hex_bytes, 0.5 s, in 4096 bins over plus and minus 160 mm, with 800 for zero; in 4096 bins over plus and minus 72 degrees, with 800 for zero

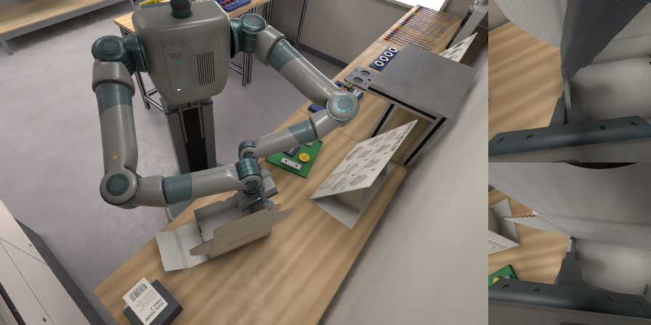R 106 863 439, 27 96 2, -88 25 -40, 0. L 98 934 474, 20 86 -46, -91 -1 -41, 9. Base. Camera 954, 3 79 61, 100 -4 0

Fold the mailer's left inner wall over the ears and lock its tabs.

795B5E4087BA82C9BFFFF7F77F6811800800800F71800800800
